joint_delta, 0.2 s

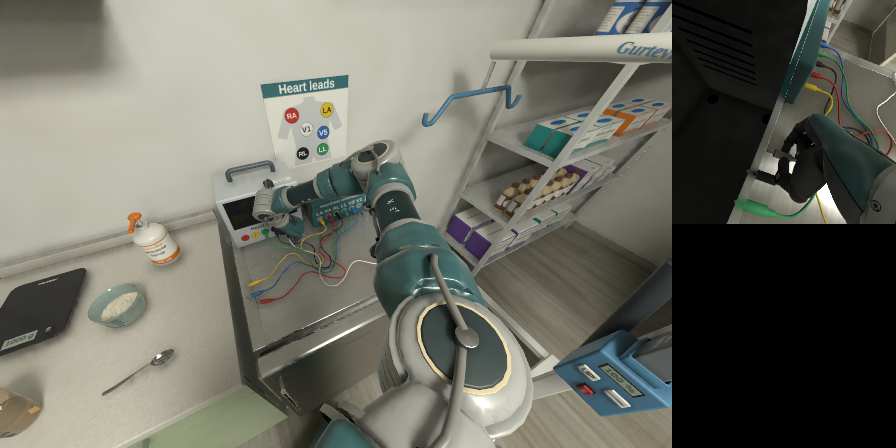R joints 89 56 -117 83 -110 72 -14, 576 -401 876, 44 11 -89, -49 -80 -34, 0, tips 16 35 106, 19 54 108, 6 45 63, -10 43 56, -22 42 51. Torso joints 745. Base. Head -53 44. Camera 100 -69 1470, 43 -57 -70, -80 -60 0

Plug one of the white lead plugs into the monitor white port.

R498495501491503499496500t502519488i504481486m500500500r500500500l500500500 B500500500
